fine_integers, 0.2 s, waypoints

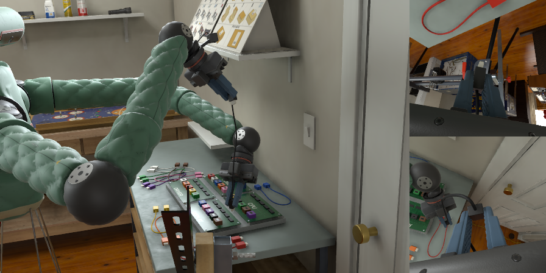R 698 -390 501, 66 -1 -75, 42 -82 38, 19. L 712 -341 159, -46 -48 -75, 68 -73 5, 13. Base. Camera 262 -1561 745, 28 92 -28, 95 -31 -5
69750,-38982,50105,26257,8126,9821,1885,71160,-34133,15852,25000,9614,-9194,1323,0,0,0

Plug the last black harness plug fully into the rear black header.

69745,-38761,49700,26308,8053,9836,19,71276,-33759,15768,24941,9720,-9177,0,0,5,1
